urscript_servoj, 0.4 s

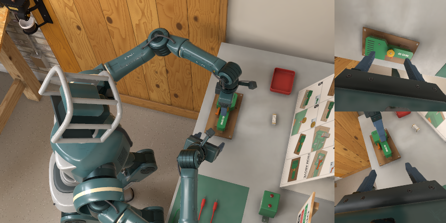R joints 83 46 -66 123 -103 68 26, 450 -48 109, 44 56 -70, 79 -61 1, 81. L joints 107 19 -95 68 -75 98 -156, 542 100 95, -2 1 -100, -42 -91 0, 81. Torso joints 252. Base. Camera 312 -677 1532, 0 48 -88, 98 -15 -8
servoj([1.4570, 0.7960, -1.1566, 2.1542, -1.7999, 1.1793, 0.4584]) # right
rq_move(67) # right
servoj([1.8676, 0.3283, -1.6571, 1.1783, -1.3012, 1.7095, -2.7207]) # left
rq_move(67) # left
set_torso([0.252])
set_base([0.000, 0.000, 0.0000])

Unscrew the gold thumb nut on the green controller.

rq_move(138) # right
servoj([1.8092, 0.3451, -1.6726, 1.2238, -1.3317, 1.6485, -2.7018]) # left
rq_move(166) # left
set_base([0.000, 0.000, -0.0002])
